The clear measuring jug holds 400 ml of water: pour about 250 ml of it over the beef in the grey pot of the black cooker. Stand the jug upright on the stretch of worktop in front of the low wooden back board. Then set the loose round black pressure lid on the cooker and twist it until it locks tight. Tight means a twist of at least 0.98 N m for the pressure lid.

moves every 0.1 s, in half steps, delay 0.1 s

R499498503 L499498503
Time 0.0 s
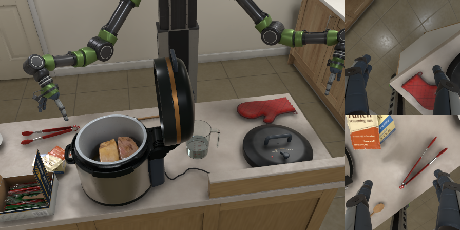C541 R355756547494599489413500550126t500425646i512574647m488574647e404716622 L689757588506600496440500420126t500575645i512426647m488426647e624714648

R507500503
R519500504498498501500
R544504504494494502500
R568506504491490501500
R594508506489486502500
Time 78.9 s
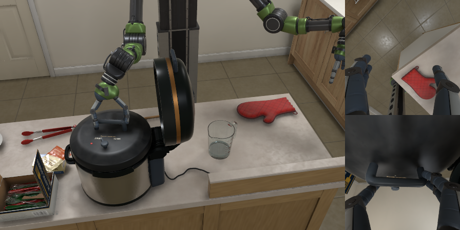C541 R434719487509584447599500517091t500445646i512549647m488558646e450700602 L690739587506600496440500420126t500575645i512426647m488426647e623697648

R499502513502518499500t500506500i500499500m500491501
R499502513500518500500t500504500m500493501
R499502513500518500500t500504501i500501500
R499502513502518499500t500503501m500494501
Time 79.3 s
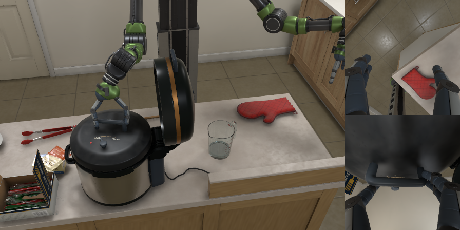C541 R434719487506584446599500511091t500445645i512549647m488558646e451700602 L690739587505600496440500420126t500575645i512426647m488426647e623697648

R499502513502518499500
R499502513502518499500t500505500m500493501
R499504513502518499500t500509500i500497500m500490501
R499504513502518499500t500515500i500492500m500486501
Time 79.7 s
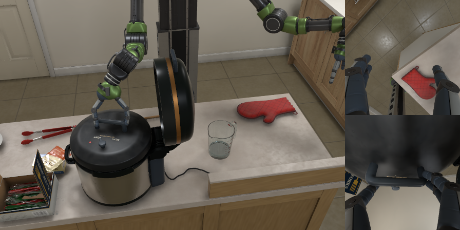C541 R434719487502584446600500505093t500444646i512550646m488557646e452699601 L690739587506600496440500420126t500575645i512426647m488426647e623697648

R499496506500500500500t500519500i500488501m500483501
hold
Rt500517500i500487501m500483501
R495500506499506498500t500514499i500486500m500482500
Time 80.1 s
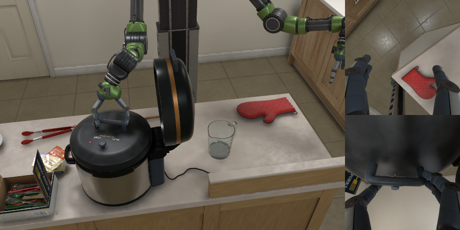C541 R434719487503584446600501507082t500452646i512549647m488554647e452699601 L690739588505600496440500420126t500575645i512426647m488426647e623697648

hold
Rt500512499i500489499m500485499
Rt500507500i500492500m500488500
Rt500504500i500494500m500490500
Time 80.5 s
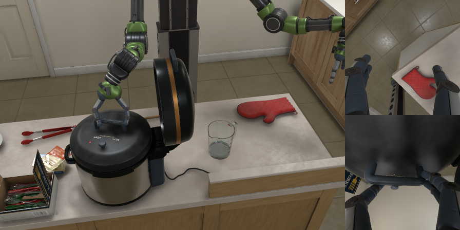C541 R435718487503584446600501507079t500454646i512548647m488553647e452699601 L690739588505600496440500420126t500575645i512426647m488426647e623697648

R495500506t500502500i500495500m500492500
Rt500501500i500496500
Rt500501500i500497500m500493500
Rt500501500m500494500
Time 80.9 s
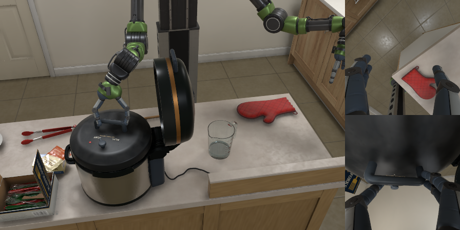C541 R435718486502584446600501506081t500452646i512548647m488553647e452699601 L690739587505600496440500420126t500575645i512426647m488426647e623697648

Rt500499500i500498500m500495500
hold
Ri500499500
R491502508501500497500t500497500i500501500m500498500
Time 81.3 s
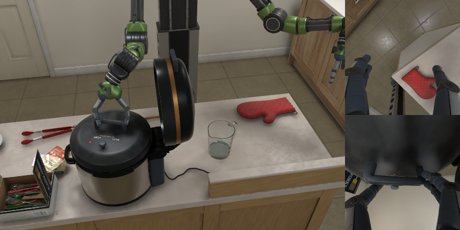C541 R435718486502584446600501506082t500451646i512548647m488553646e452699601 L690739587505600496440500420126t500575645i512426647m488426647e623697648

R488502508501496497500t500492500i500507500m500503500
R485500510501488497500t500489500i500511500m500506500
R484498511503480498500t500489500i500511500m500506501
R486486512502474499500t500491499m500504500
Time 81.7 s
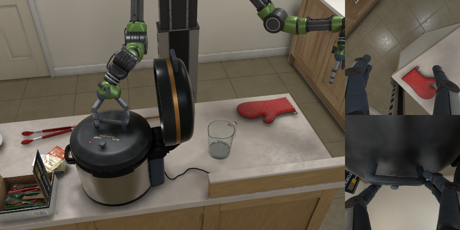C541 R434718487505584446600501509092t500446646i512553647m488556646e451699601 L690739587505600496440500420126t500575645i512426647m488426647e623697648

R486472512501474497500m500502500
R486460522496480498500t500499500i500501500m500501500
R486452536491488497500t500501500m500499500 L498498501
R481454561484494494500m500499500
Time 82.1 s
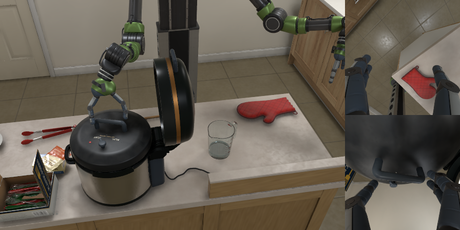C541 R432715489513584447597499524105t500438645i512560647m488560646e448700603 L689739588505600496440500420126t500575645i512426647m488426647e623697648

R476458582478498493500
R472468594475500493500
R473476591474500494500
R478484574479500495500
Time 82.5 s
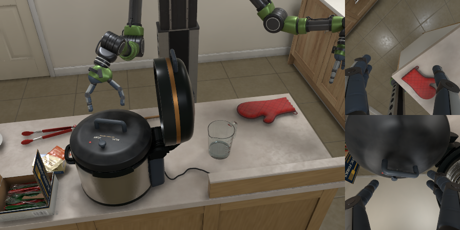C541 R429707501517577438597499526103t500439645i512560647m488560646e446709613 L690739588505600496440500420126t500575645i512426647m488426647e623697648

R483490553485500496500
R490494528
hold
L498498501
